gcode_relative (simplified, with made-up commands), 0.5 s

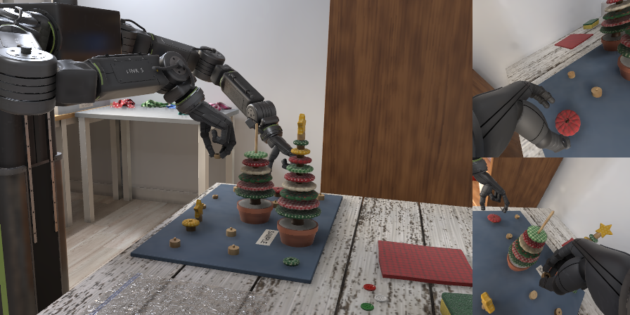R 489 -94 186, -1 12 -99, 93 36 3, 9, tips 14 28 105, 20 49 105, 5 50 106, -8 35 51, -18 34 46. L 564 216 60, -6 -33 -94, -98 18 0, 58, tips 13 -4 105, 20 -75 105, 6 -74 106, -8 -34 55, -18 -33 50. Base. Camera 843 -1085 409, -29 93 -22, 95 30 1

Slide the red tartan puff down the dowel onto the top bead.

T1 G91 G1 X46.3 Y67.2 Z62.7 A0.0 B-0.1 C7.1 S0.0
T2 G91 G1 X0.0 Y0.3 Z-0.1 A0.0 B0.0 C0.0 S57.3
